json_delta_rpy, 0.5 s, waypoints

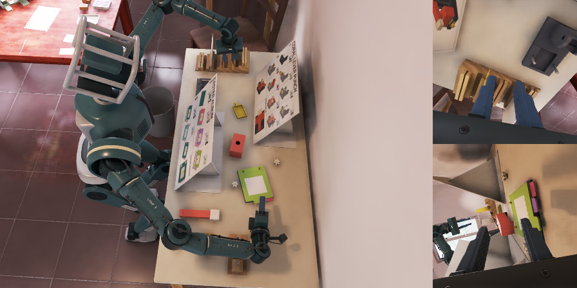R 567 -304 70, 20 95 -23, 3 -24 -97, 44. L 485 335 209, 4 19 -98, -100 -6 -5, 26. Base. Camera 335 -819 1354, 5 53 -85, 100 -7 2

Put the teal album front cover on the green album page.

{"right": {"position": {"x": 0.0, "y": 0.5, "z": -0.5}}, "left": {"position": {"x": -63.8, "y": 174.1, "z": -40.0}, "rotation": {"roll": 8.1, "pitch": 3.2, "yaw": -9.5}}}
